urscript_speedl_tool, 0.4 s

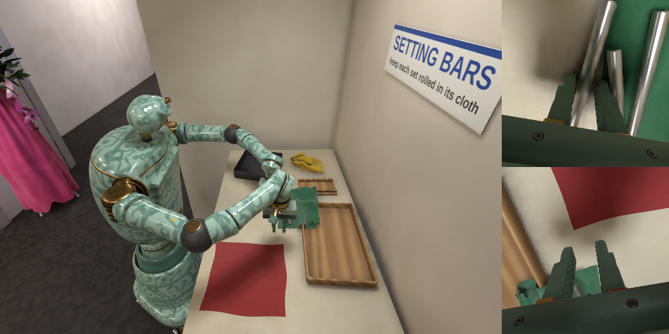R 64 700 609, 0 100 1, -100 -1 9, 24. L 54 771 822, -1 100 0, 98 1 -21, 23. Base. Camera 786, -3 57 82, 100 5 0

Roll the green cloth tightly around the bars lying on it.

speedl(in_tool([0.000, 0.000, 0.000, 0.00, 0.00, 0.00]), a=5) # right
rq_move(199) # right
speedl(in_tool([0.000, 0.001, 0.000, 0.00, 0.00, 0.00]), a=5) # left
rq_move(215) # left
set_base([0.000, 0.000, 0.000])
